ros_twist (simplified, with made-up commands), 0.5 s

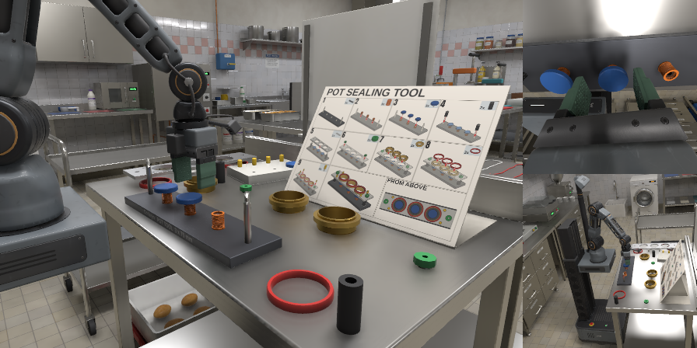R 350 -124 91, 1 0 -100, 17 -99 0, 64. Base. Camera 24 -754 273, 60 76 -24, 78 -62 -1

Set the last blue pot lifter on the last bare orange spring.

twist: {linear: {x: 0.214, y: 0.070, z: 0.014}, angular: {x: 0.02, y: -0.23, z: -0.16}}
gripper: {position: 0.068}
cmd_vel: {linear: {x: 0.000, y: 0.000}, angular: {z: 0.000}}
